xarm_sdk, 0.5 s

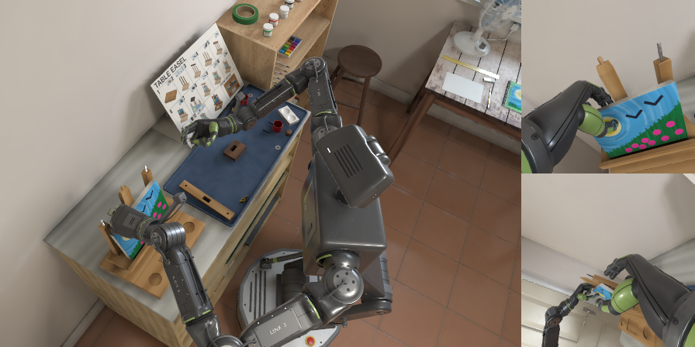R 445 -230 290, 26 94 23, 97 -25 -6, 51, tips 15 14 124, 23 79 125, 6 79 125, -10 40 66, -21 39 60. L 602 33 262, 26 -32 -91, -89 28 -35, 28, tips 15 -25 125, 24 -68 126, 6 -67 125, -10 -41 64, -22 -40 58. Base. Camera 323 503 1276, -7 -54 -84, -100 -2 10
right.set_servo_cartesian([444.8, -230.0, 290.0, -13.6, -76.0, -91.2])
right.set_gripper_position(448)
right.move_thumb(15.5, 13.8, 124.4)
right.move_index(23.4, 79.4, 125.4)
right.move_middle(6.4, 79.5, 125.3)
right.move_ring(-9.7, 39.8, 66.1)
right.move_little(-21.0, 38.9, 59.5)
left.set_servo_cartesian([601.6, 33.0, 261.7, -159.1, -12.1, -112.3])
left.set_gripper_position(244)
left.move_thumb(15.0, -25.3, 124.7)
left.move_index(23.8, -68.3, 125.7)
left.move_middle(5.8, -67.4, 125.5)
left.move_ring(-10.1, -41.0, 63.9)
left.move_little(-21.6, -39.8, 58.1)
base.move(0.0, 0.0, 0.0)

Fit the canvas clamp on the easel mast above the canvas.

right.set_servo_cartesian([444.7, -230.0, 290.1, -13.6, -76.1, -91.2])
right.move_thumb(15.5, 13.9, 124.5)
right.move_index(23.3, 79.3, 125.4)
right.move_little(-20.7, 38.8, 59.6)
left.set_servo_cartesian([599.6, 33.4, 266.6, -158.7, -12.1, -111.9])
left.set_gripper_position(347)
left.move_thumb(15.0, -19.3, 124.7)
left.move_index(23.8, -74.2, 125.7)
left.move_middle(5.8, -74.4, 125.5)
left.move_ring(-10.1, -40.1, 65.8)
left.move_little(-21.5, -38.8, 59.3)
